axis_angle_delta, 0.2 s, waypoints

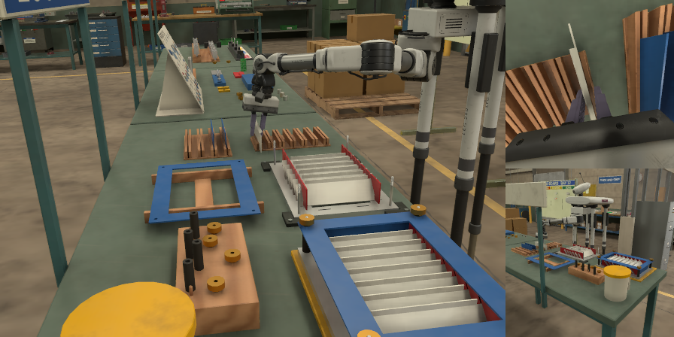R 782 17 43, 17 0 -99, 99 0 17, 18. Base. Camera 960 1506 488, -10 -93 -36, -99 12 -3

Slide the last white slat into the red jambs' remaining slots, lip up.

position: 0.0 0.0 0.0; gripper: 0.0
base: 0.0 0.0 0.0
